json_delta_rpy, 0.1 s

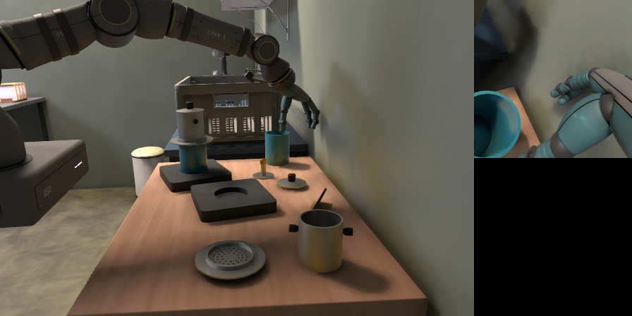R 671 248 101, 0 0 -100, 92 39 0, 75, tips 13 -4 104, 18 83 105, 3 83 105. Base. Camera 457 -654 282, 7 96 -27, 100 -8 -3

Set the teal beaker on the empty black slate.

{"arm": {"position": {"x": -6.1, "y": 3.9, "z": 6.3}, "rotation": {"roll": 0.0, "pitch": 0.0, "yaw": 0.5}, "grip": 0.94}}
